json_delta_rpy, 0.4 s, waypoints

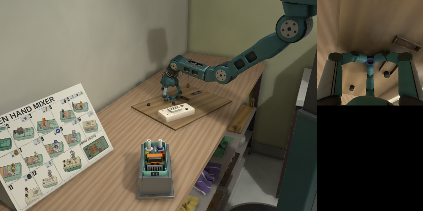R 644 155 8, 1 1 -100, -100 0 -1, 20, tips 0 -17 136, 16 9 136, -16 9 136. Base. Camera -552 998 702, 75 -49 -45, -55 -84 -1

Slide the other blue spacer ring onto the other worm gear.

{"arm": {"position": {"x": -0.6, "y": -0.2, "z": 21.6}, "rotation": {"roll": -0.4, "pitch": 0.3, "yaw": 0.0}, "grip": 0.02, "thumb": {"thumb_x": 0.0, "thumb_y": 3.0, "thumb_z": -1.4}, "index": {"index_x": -4.2, "index_y": -3.1, "index_z": -2.3}, "middle": {"middle_x": 4.2, "middle_y": -3.1, "middle_z": -2.2}}}
